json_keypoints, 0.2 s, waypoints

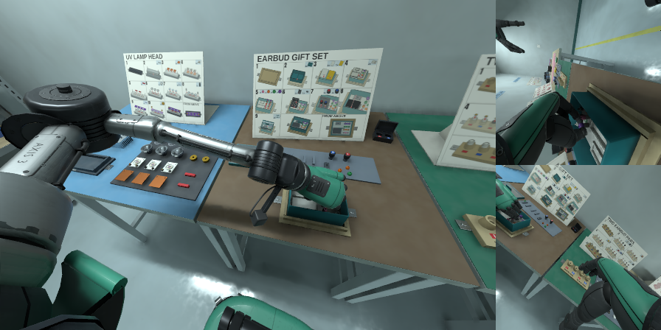R 302 -422 235, 0 0 -100, 98 21 0, 96, tips 15 -12 123, 21 106 124, 4 106 125, -13 107 122, -28 104 102. L 449 -37 50, 59 -15 -79, 22 98 -2, 1, tips 15 -36 125, 16 -59 126, 7 -44 68, -9 -41 60, -21 -40 54. Base. Camera 171 32 423, 62 30 -72, 36 -93 -8
{"right": {"points": [301.9, -422.0, 354.9, 245.3, -434.3, 234.9, 358.6, -409.6, 234.9], "thumb": [15.1, -12.1, 123.0], "index": [21.1, 105.7, 124.2], "middle": [4.0, 106.4, 125.3], "ring": [-12.5, 106.8, 121.6], "little": [-28.1, 104.4, 102.2]}, "left": {"points": [378.2, -18.9, 144.9, 451.6, -26.8, 49.8, 447.1, -47.2, 50.2], "thumb": [15.0, -35.7, 124.6], "index": [15.9, -58.7, 125.7], "middle": [6.5, -44.3, 67.7], "ring": [-9.4, -41.1, 59.7], "little": [-21.3, -40.4, 54.3]}, "base": [0.0, 0.0, 0.000]}

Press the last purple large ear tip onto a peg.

{"right": {"points": [302.5, -421.4, 355.0, 246.2, -433.9, 234.8, 359.5, -409.1, 235.1], "thumb": [14.9, -12.0, 123.1], "index": [21.1, 105.6, 124.3], "middle": [3.9, 106.3, 125.3], "ring": [-12.6, 106.7, 121.6], "little": [-28.2, 104.3, 102.2]}, "left": {"points": [376.8, -17.6, 144.6, 450.1, -25.9, 49.4, 445.7, -45.5, 49.9], "thumb": [15.9, -42.8, 122.7], "index": [16.9, -51.9, 123.7], "middle": [6.6, -44.3, 65.7], "ring": [-9.5, -41.2, 59.4], "little": [-21.0, -40.4, 54.3]}, "base": [-0.2, -0.3, 0.001]}
